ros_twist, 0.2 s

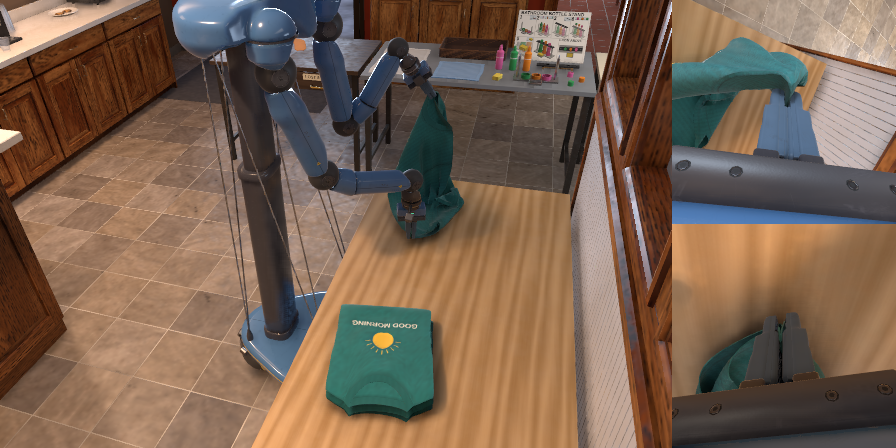R 421 36 840, 2 0 -100, -96 -29 -2, 7. L 413 411 1214, 53 26 -81, 80 16 58, 3. Base. Camera 686 -1541 2034, -27 77 -58, 95 30 -4

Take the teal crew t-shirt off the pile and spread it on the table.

right_twist: {linear: {x: 0.003, y: -0.031, z: 0.099}, angular: {x: 0.00, y: -0.10, z: -0.09}}
right_gripper: {position: 0.005}
left_twist: {linear: {x: 0.022, y: -0.005, z: 0.015}, angular: {x: -0.02, y: -0.03, z: -0.03}}
left_gripper: {position: 0.000}
cmd_vel: {linear: {x: 0.000, y: 0.000}, angular: {z: 0.00}}
